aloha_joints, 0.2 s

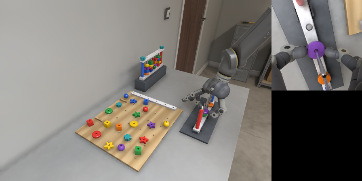R joints 45 34 10 120 12 27 -36, 488 -233 63, 20 13 -97, 90 -42 13, 34, tips 0 -31 158, 30 106 171, 0 26 160, -30 101 174. Torso joints 779. Base. Camera 469 536 595, 40 -76 -52, -88 -47 1
[0.778, 0.592, 0.176, 2.088, 0.205, 0.465, -0.625, 0.23, 0.000, -0.031, 0.158, 0.030, 0.106, 0.171, 0.000, 0.026, 0.160, -0.030, 0.101, 0.174, 0.779, 0.000, 0.000, 0.000]

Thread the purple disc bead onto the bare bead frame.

[0.776, 0.591, 0.176, 2.089, 0.206, 0.464, -0.624, 0.29, 0.000, -0.037, 0.158, 0.030, 0.111, 0.169, 0.000, 0.032, 0.160, -0.030, 0.106, 0.170, 0.779, 0.000, 0.000, 0.000]
